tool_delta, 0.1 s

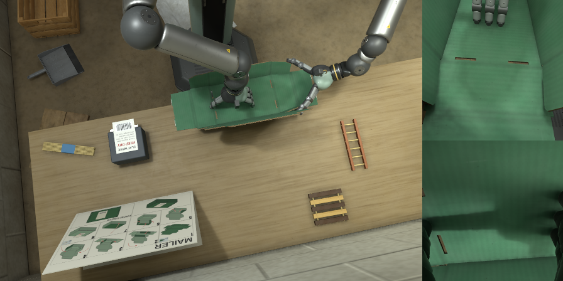R 84 1133 372, 1 100 -2, 98 -1 18, 126, tips 0 -77 144, 23 75 146, 0 75 147, -23 74 146. L 305 1108 424, -85 50 -16, -19 0 98, 126, tips 0 102 125, 23 -98 131, 0 -103 129, -23 -83 141. Base. Camera 2009, 0 98 20, 100 0 0

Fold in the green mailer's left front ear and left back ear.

R506498513501501500500t500502501i500498502m500499500r500499501 L500499499t500500500i500499499m500500500r500505503 B500500500
